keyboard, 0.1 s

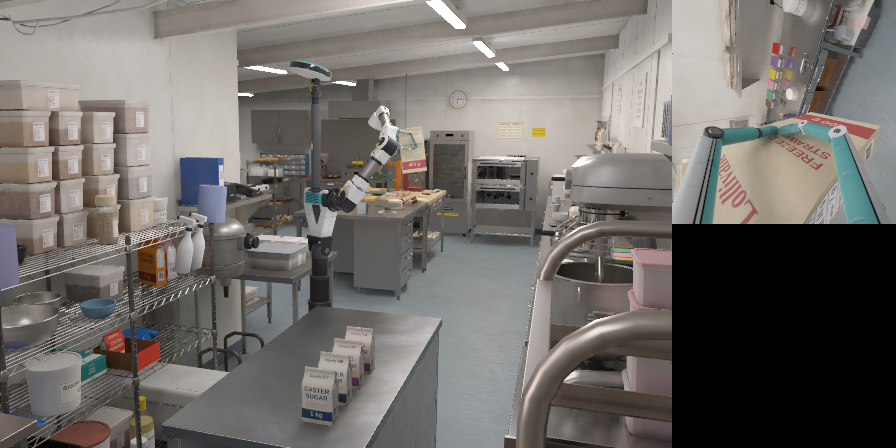R 482 165 3883, 83 56 2, -49 72 49, 40, tips 0 -15 194, 6 -6 191, -47 29 199. Base. Camera 1199, 0 16 99, 100 0 0

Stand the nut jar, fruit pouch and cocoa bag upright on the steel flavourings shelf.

> x15 B 5 1 -0.1
